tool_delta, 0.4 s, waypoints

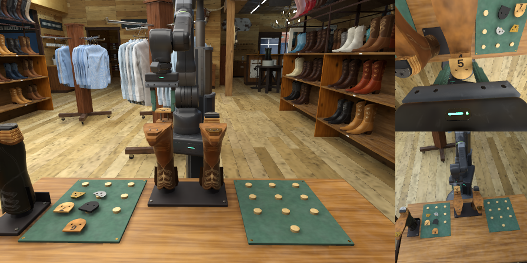R -121 179 915, 0 100 0, -100 0 2, 54. Base. Camera 1209, 0 28 96, 100 1 0

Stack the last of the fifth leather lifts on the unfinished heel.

R500500516501499500490 B500500500
